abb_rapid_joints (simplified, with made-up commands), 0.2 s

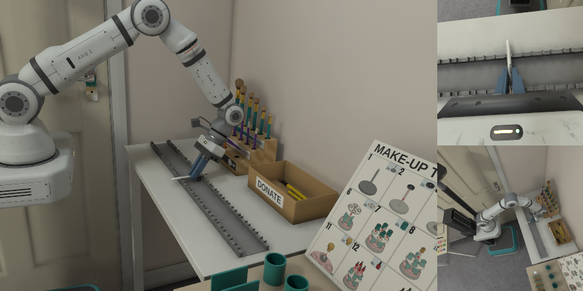R joints 0 52 92 -5 68 -4, 525 -16 24, -54 -8 -84, -13 99 -1, 8. Torso joints 467. Camera 259 -1057 522, 29 89 -35, 95 -30 4
MoveAbsJ [-0.2,52.4,92.3,-5.0,68.0,-3.8], v10, fine, tool0;
g_MoveTo 7.6;
Set_torso [466.7];

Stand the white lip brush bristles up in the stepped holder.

g_MoveTo 0.0;
